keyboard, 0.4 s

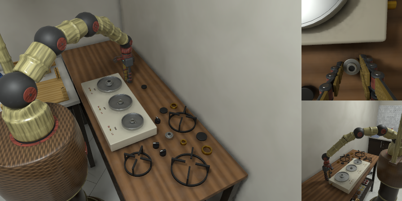R -161 976 1358, 0 100 0, -45 0 89, 32. Base. Camera 1008, -1 66 76, 100 1 0

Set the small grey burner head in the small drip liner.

> d1 r32 s6 x12
